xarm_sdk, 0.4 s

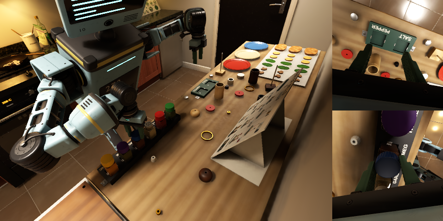R 382 -175 941, 0 -1 -100, -92 -39 1, 44. L 344 378 1041, 1 0 -100, -9 100 0, 58. Base. Camera 843 -455 1479, -54 56 -64, 77 62 -10
right.set_servo_cartesian([382.0, -174.5, 941.5, 179.6, -0.3, -67.2])
right.set_gripper_position(341)
left.set_servo_cartesian([344.0, 378.1, 1040.7, 179.9, 0.7, -174.9])
left.set_gripper_position(449)
base.move(0.0, 0.0, 0.0)

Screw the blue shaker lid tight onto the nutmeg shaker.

right.set_servo_cartesian([381.9, -173.5, 943.5, 179.6, -0.3, -67.7])
right.set_gripper_position(457)
left.set_servo_cartesian([343.9, 378.5, 1040.8, 179.9, 0.7, -174.9])
